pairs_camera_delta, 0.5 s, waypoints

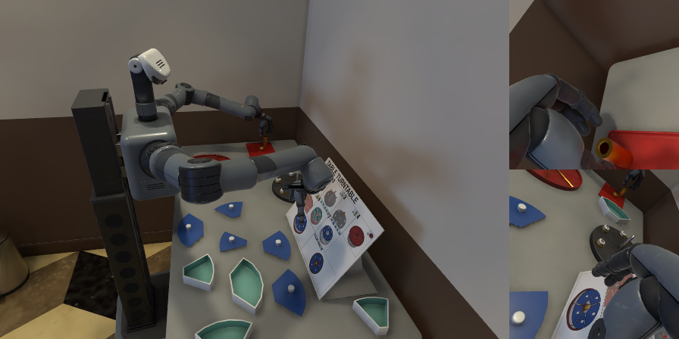R 146 130 1089, -2 87 50, -9 -50 86, 96, tips 17 -13 122, 29 106 123, 6 107 125, -18 107 121. L 62 -210 1852, -3 86 51, -69 35 -63, 41, tips 17 -18 124, 26 -75 125, 6 -76 125, -13 -40 67. Base. Camera 841, 2 -86 -51

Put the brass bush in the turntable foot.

R: index index_x=+0 index_y=+0 index_z=+0 ring ring_x=+0 ring_y=+0 ring_z=+0 | L: position x=-1 y=+22 z=+13 grip=-21 thumb thumb_x=+0 thumb_y=-9 thumb_z=+0 index index_x=-2 index_y=+15 index_z=+0 middle middle_x=+0 middle_y=+12 middle_z=+0 ring ring_x=+0 ring_y=+0 ring_z=-1 | base forward=+0 left=+0 turn_left=+0.0
